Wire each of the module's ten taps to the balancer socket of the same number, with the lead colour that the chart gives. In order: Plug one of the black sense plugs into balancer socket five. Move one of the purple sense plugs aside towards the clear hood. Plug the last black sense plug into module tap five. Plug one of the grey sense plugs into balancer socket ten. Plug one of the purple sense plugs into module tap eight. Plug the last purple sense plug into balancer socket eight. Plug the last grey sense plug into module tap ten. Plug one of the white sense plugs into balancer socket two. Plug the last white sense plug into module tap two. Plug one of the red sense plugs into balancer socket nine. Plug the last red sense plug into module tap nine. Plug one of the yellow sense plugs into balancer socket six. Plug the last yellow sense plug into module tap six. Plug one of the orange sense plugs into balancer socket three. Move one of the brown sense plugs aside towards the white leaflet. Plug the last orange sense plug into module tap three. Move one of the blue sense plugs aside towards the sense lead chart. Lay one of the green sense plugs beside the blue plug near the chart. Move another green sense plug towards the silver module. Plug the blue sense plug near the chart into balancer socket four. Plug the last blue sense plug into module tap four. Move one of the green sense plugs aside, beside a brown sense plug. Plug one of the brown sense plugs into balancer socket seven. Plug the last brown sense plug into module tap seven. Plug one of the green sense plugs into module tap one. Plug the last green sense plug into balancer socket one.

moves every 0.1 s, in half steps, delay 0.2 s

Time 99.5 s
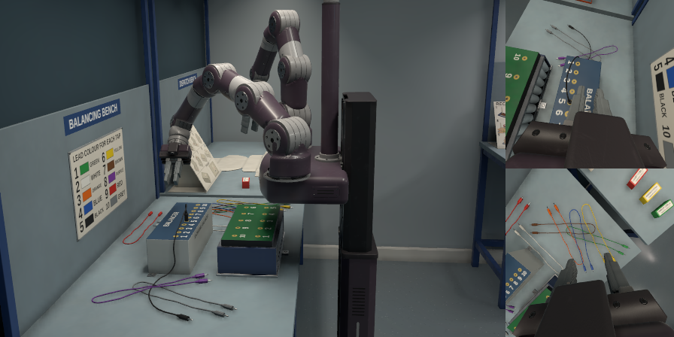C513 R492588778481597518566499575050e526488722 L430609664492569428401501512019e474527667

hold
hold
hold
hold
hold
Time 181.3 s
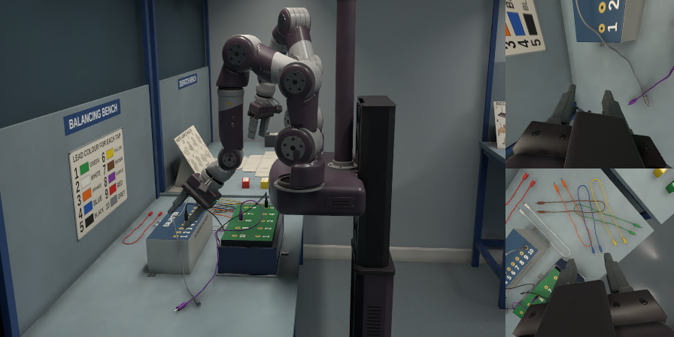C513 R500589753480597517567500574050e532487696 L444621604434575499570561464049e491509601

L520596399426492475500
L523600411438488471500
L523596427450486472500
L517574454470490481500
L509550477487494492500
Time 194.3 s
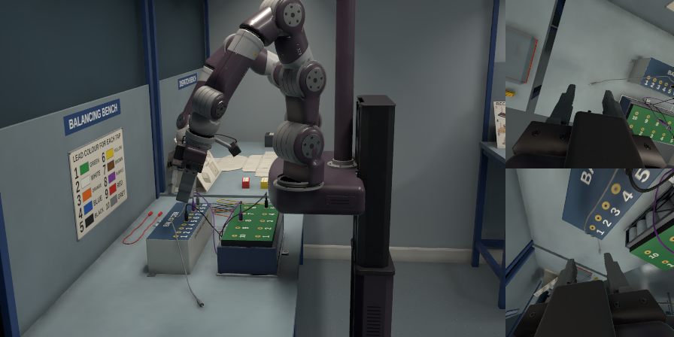C513 R443614635491585448585533541050e488506674 L458588555469595504491493599050e517485581

R526572380483510474500 L562498394493454491500
R530574384485508474500 L541500419495466493500
R535574385487508475500 L524500447496480497500
R535576387487506475500 L511498475
R535578391489506477500 L505498493
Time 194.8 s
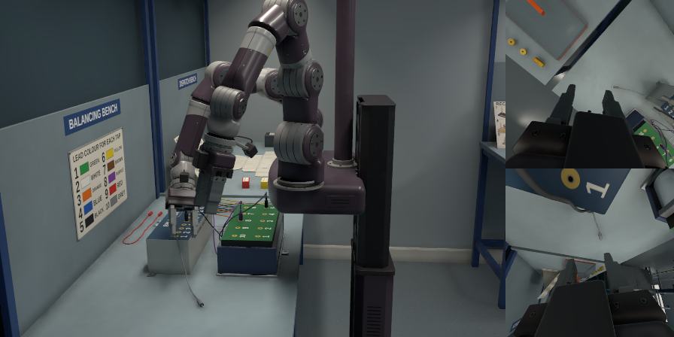C513 R449633604506578438594517530050e476525656 L472588530476597490455498589050e518485577

R533580403491504479500 L502498500498498498500
R526576418494502485500
R516562446495502491500
R505544473498502496500
R501522492
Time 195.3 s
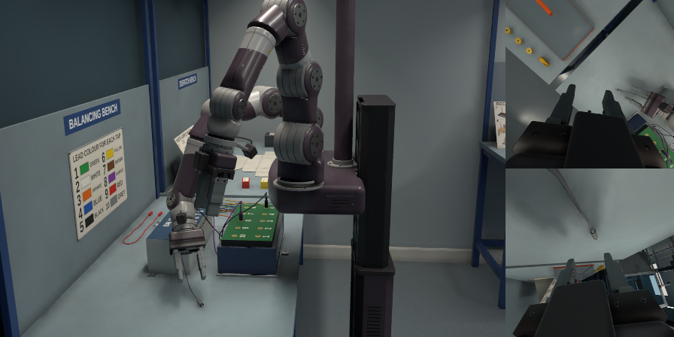C513 R457653578519572433596500527050e475551639 L472588527477597488453500588050e518485576

hold
hold
R500498502
hold
hold
L505498505
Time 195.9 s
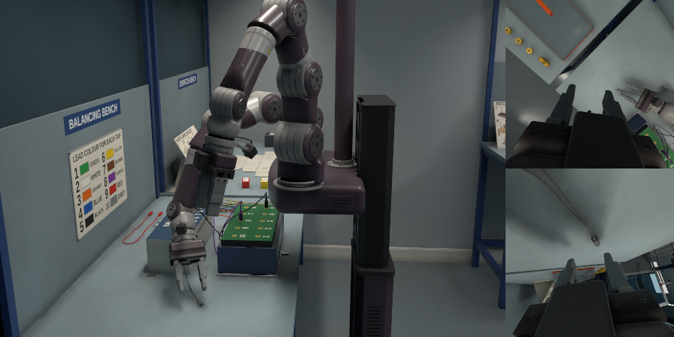C513 R457658576519571432596500527050e475558637 L472588527477597488453500588050e518485576

R502498504 L505496507
hold
hold
R502498502
hold
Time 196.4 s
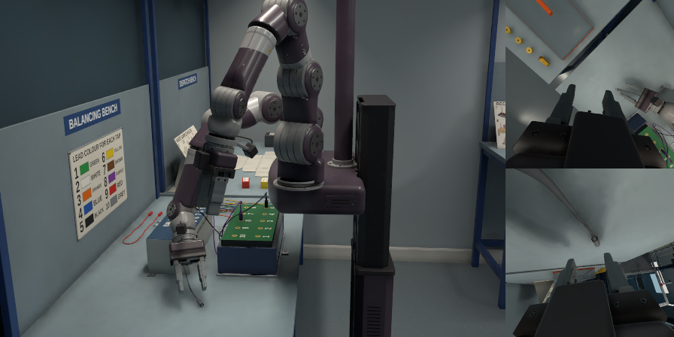C513 R457658577519571432596500526050e475558637 L472587528477597488453500588050e518485576

R504500502500500500476
R508504503500502500500
R515514504498508500500
R519528506498516500500
R519534506500516500500
R511530505
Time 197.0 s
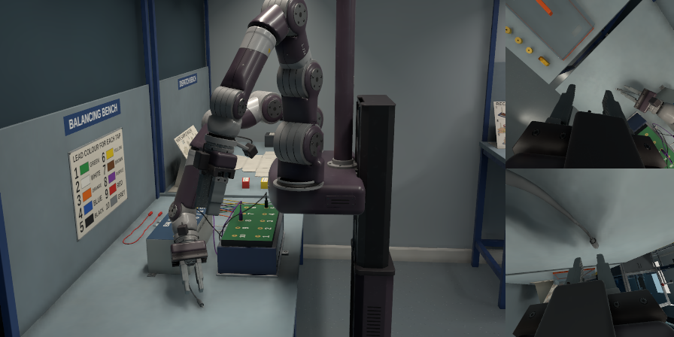C513 R458659577517571431597500524026e475558637 L472587528477597488453500588050e518485576

R504522502500504502500
R502514502
R502506502
hold
hold
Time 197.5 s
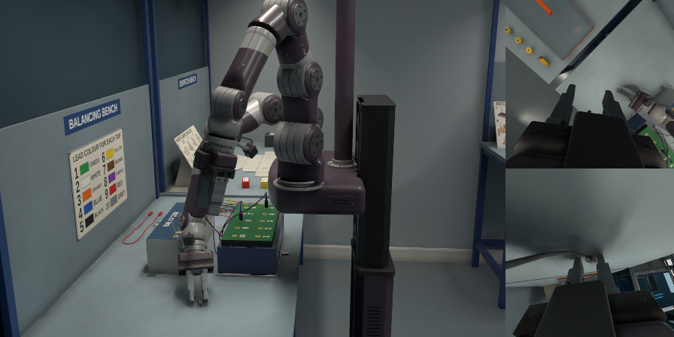C513 R460666577512571430599500517026e477563636 L472587528477597488453500588050e518485576

hold
R502502502500500500474
hold
hold
hold
hold
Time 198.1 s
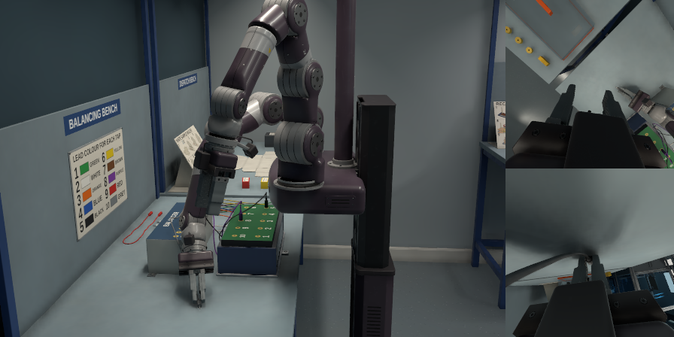C513 R460666577511570430599501516011e477563636 L473587528477597488453500588050e518485576

hold
R502498502
R502488504502498500500
R506460517506490503500
R510430537511478509500
R518416564520456516500
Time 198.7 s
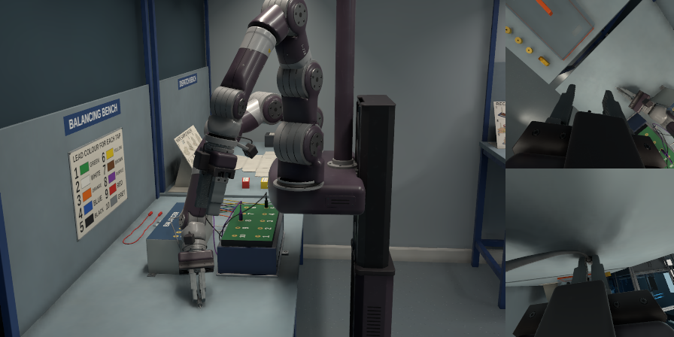C513 R460665578512571431598501517011e477562636 L472587528477597488453500588050e518485576

R522416584527438525500
R520422596530426533500
R516430599529420537500
R510436598527416539500
R504438596527416541500
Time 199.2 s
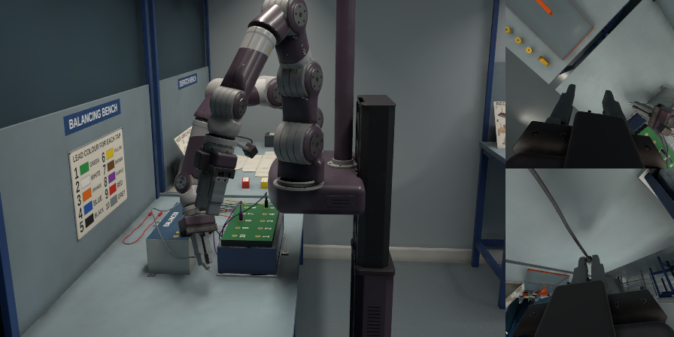C513 R464645597521586454578513561011e478537641 L472587528477597488453500588050e518485576

R499442595527414541500 L502498502
R495442589525412541500
R488444586523410542500
R482442581521416544500
R461440565505446556500
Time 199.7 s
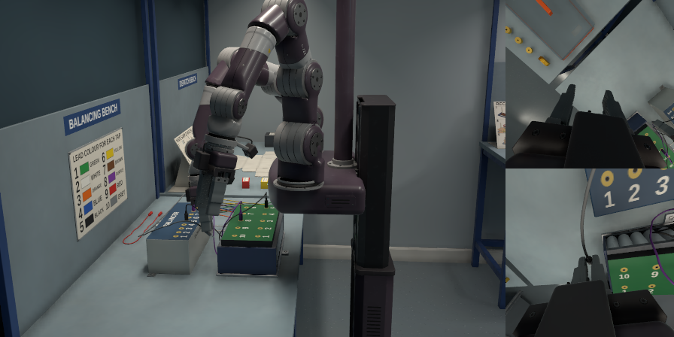C513 R463630620508599486509513599011e487515647 L472587528477597488453500588050e518485576

R448442553486474564500
R456456552479484561500
R478474553482476551500
R527486537488452538500
R582494508493428527500
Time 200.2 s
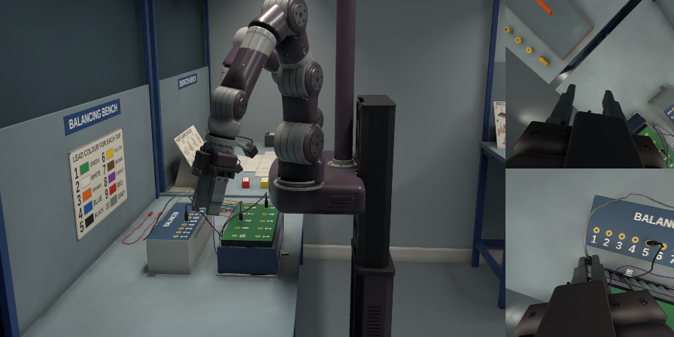C513 R454617635465591480467508594011e499501659 L473587528477597488453500588050e518485576

R615502486492418519500
R624512477490420515500
R600544474489430511500
R564572476489444507500
R531568486492466503500
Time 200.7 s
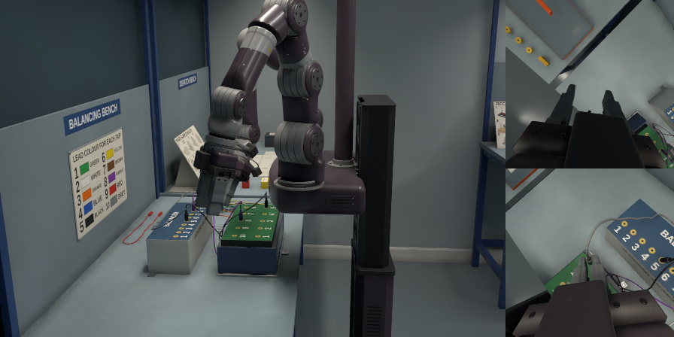C513 R476618634468581450417501556011e501502666 L473587528477597488453500588050e518485576

R512542497496484500500
R504520502
R504508502
R502502502
hold
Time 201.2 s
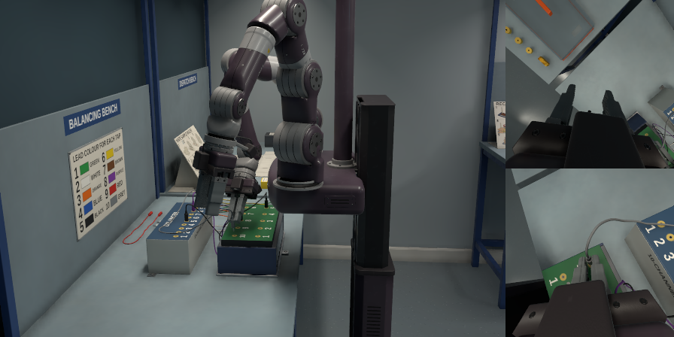C513 R482630632478578441407502537011e489517664 L472587528477597488453500588050e518485576

R500500502
hold
hold
R503502506494500503500
R505506507491500505500
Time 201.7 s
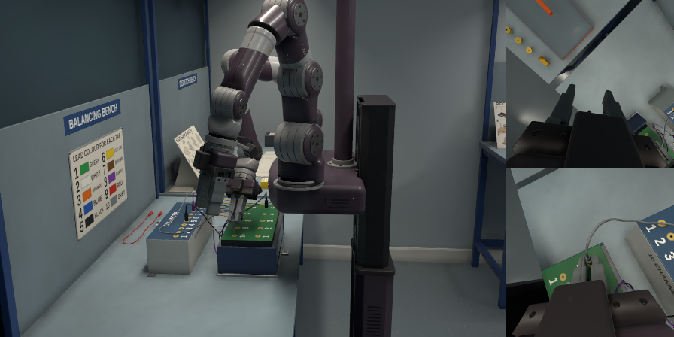C513 R482631632478578441407502537011e488517664 L472587528477597488453500588050e518485576

R505510507489500507500
R503510506489500507500
R500508502
R500506498
R500504496
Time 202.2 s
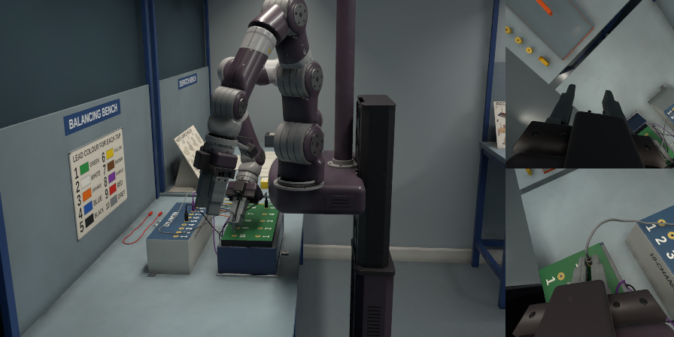C513 R482633633475572436407500537011e485523668 L473587528477597488453500588050e518485576

R500504498
R500506498
R500510500
R498514500
R498518500
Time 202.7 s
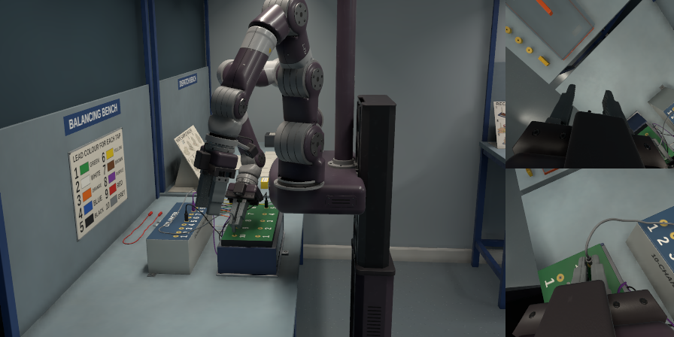C513 R482634632474571435407500537011e484525667 L473587528477597488453500588050e518485576

R498518502
R498518502
R498522502
R498522502
R498518502
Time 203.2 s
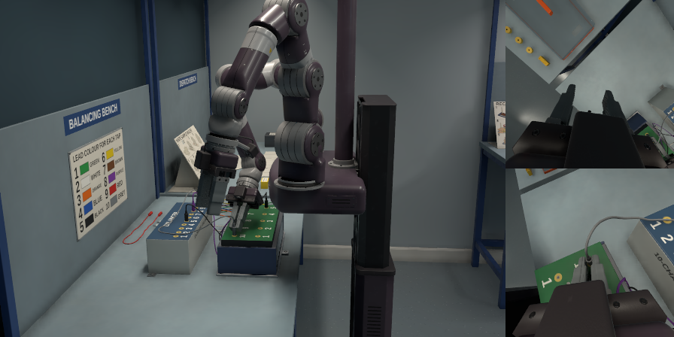C513 R483637632474571434407500537011e482529667 L473587528477597488453500588050e518485576

hold
hold
R500510502
R502502504
R502498504
hold
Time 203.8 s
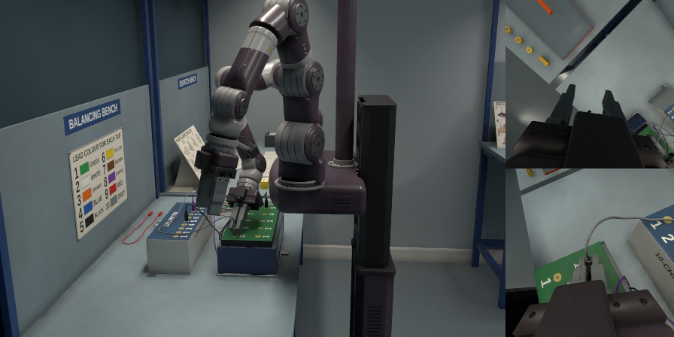C513 R483637632474570433407500537011e482530668 L473587528477597488453500588050e518485576

R500496504
hold
hold
hold
R502500504
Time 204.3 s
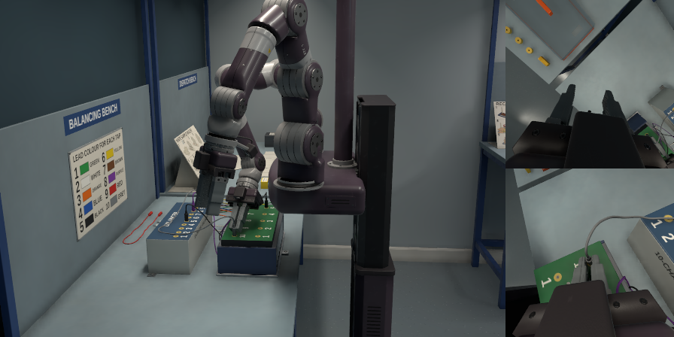C513 R483637632475572435407500537011e483528667 L473587528477597488453500588050e518485576

R502504504500500500510
R502506504500500500508
hold
R500500502
hold
R503490506
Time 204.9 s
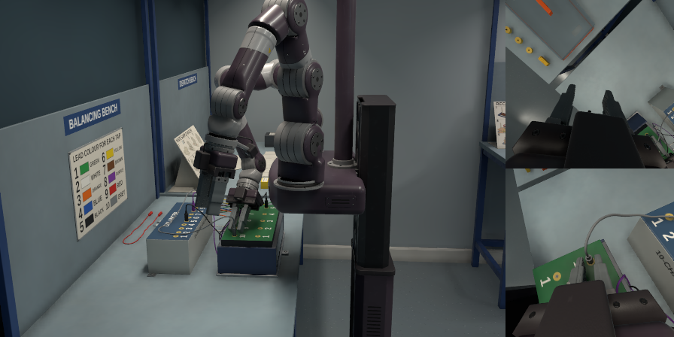C513 R483638632475572435407500537019e482530667 L473587528477597488453500588050e518485576

R508476515
R514450533
R520424552
R524400562500498502500e570392582 Le500502500
R518388566503494506500e616376575 Le500504502
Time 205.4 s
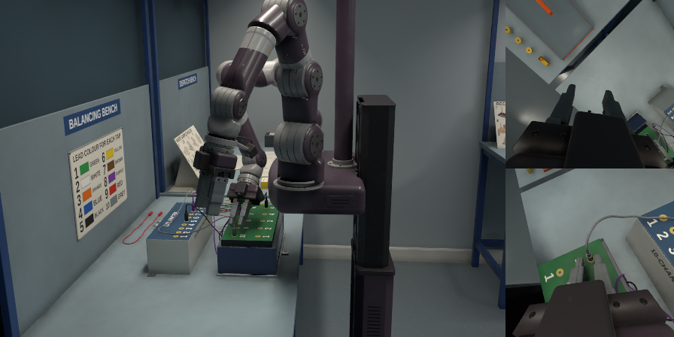C513 R484633635474572435407500537019e484524671 L472587528477597488453500588050e518485576

R487406576514484514500e628394557
R450438591523476521500e589428540 Le500502502
R419470600529470527500
R402492604534466530500
R394504605539462536500
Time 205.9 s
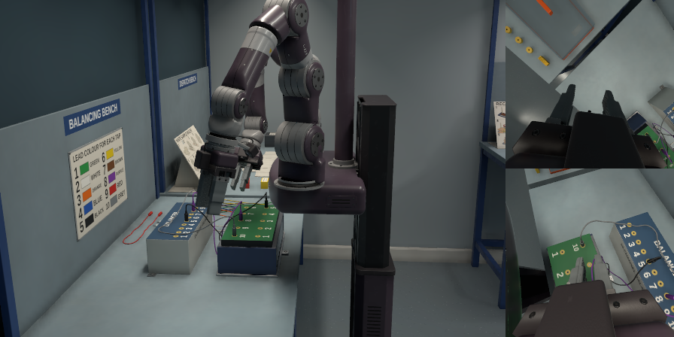C513 R483609654473574439405488527019e508498688 L473587528477597488453500588050e518485576

R396506605541460537503
R400504603543458539500
R401502601543456543505
R401500601546454545500
R401500599546454545507
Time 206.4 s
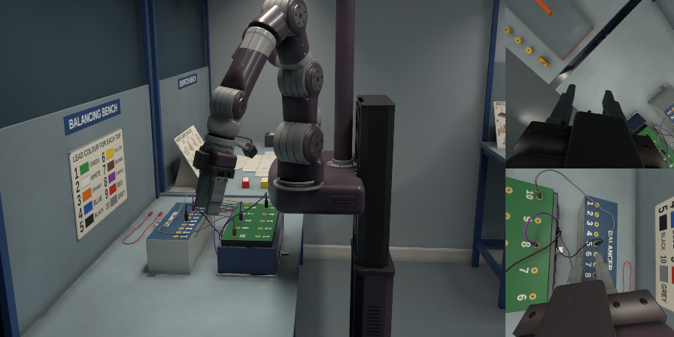C513 R457609681467583455411457486022e504499696 L472587528477597488453500588050e518485576

R399500599548454547500
R401500597548452547506
R403500596548452547500
R405504596546454547508
R409520594546454547500
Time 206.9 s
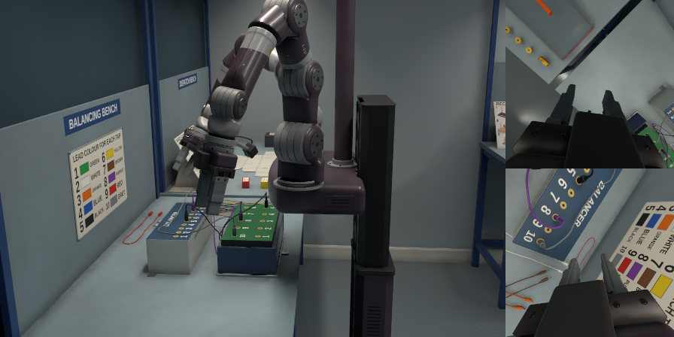C513 R432609705450581470449445434040e497507704 L472587528477597488453500588050e518485576

R415542585546456545500
R439574562541460541500
R466602534537464540500
R489620511535466536500
R502628500532468534503
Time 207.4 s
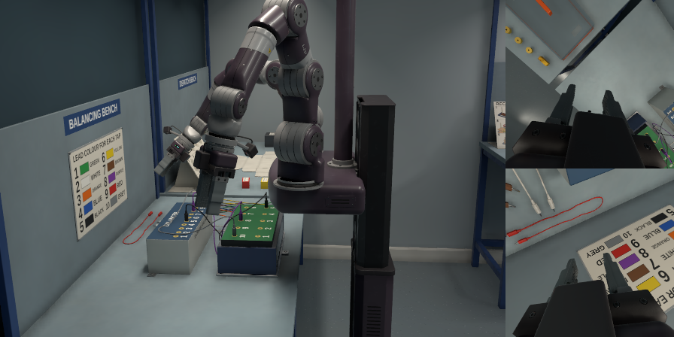C513 R410618727432569475501467406048e489528715 L472587528477597488453500588050e518485576

R505626495528474529500
R505616495523480523500
R506586497514488516500
R506556497
R504526500502500504500
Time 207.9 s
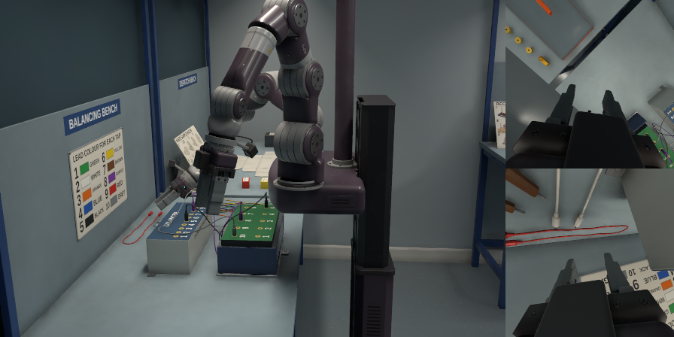C513 R408650728423557471532496405051e487562720 L472587528477597488453500588050e518485576

hold
hold
hold
hold
hold
